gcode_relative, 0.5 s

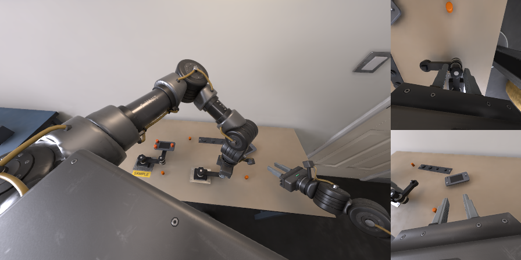R 498 -198 112, 53 62 -57, 77 -64 1, 34. L 388 8 87, -1 0 -100, -100 -9 1, 37. Head 25 52. Camera 119 32 702, 56 27 -78, 43 -90 0

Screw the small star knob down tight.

T2 G91 G1 X0.7 Y0.3 Z-0.1 A0.4 B-0.4 C56.9 S36.7
